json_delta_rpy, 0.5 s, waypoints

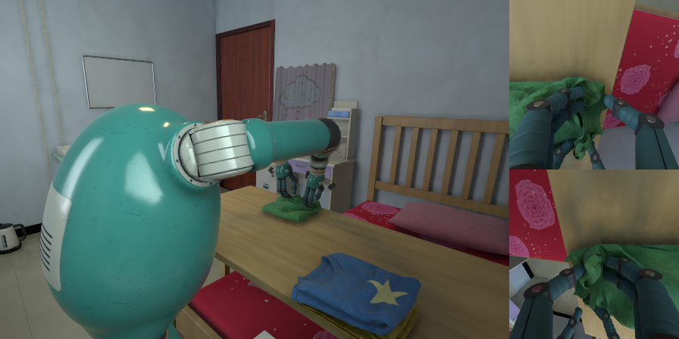R 656 -30 863, 22 22 -95, -97 -4 -24, 28, tips 0 -24 145, 12 22 146, -12 22 147. L 670 102 864, 25 -18 -95, 97 8 24, 28, tips 0 23 145, 12 -22 147, -12 -22 146. Base. Camera -276 -666 1273, 66 71 -24, 73 -68 1

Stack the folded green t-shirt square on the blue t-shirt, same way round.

{"right": {"position": {"x": 50.5, "y": 5.6, "z": 4.0}, "rotation": {"roll": 0.3, "pitch": -9.2, "yaw": -1.2}, "grip": 0.23, "thumb": {"thumb_x": 0.0, "thumb_y": -0.7, "thumb_z": -0.1}, "index": {"index_x": 0.0, "index_y": 0.5, "index_z": 0.0}, "middle": {"middle_x": 0.0, "middle_y": 1.0, "middle_z": 0.0}}, "left": {"position": {"x": 41.0, "y": -2.3, "z": 4.3}, "rotation": {"roll": 0.3, "pitch": -8.7, "yaw": 1.2}, "grip": 0.23, "thumb": {"thumb_x": 0.0, "thumb_y": 0.6, "thumb_z": 0.2}, "index": {"index_x": 0.0, "index_y": -0.6, "index_z": -0.2}, "middle": {"middle_x": 0.0, "middle_y": -0.6, "middle_z": 0.0}}, "base": {"forward": -0.1, "left": 0.0, "turn_left": 0.0}}
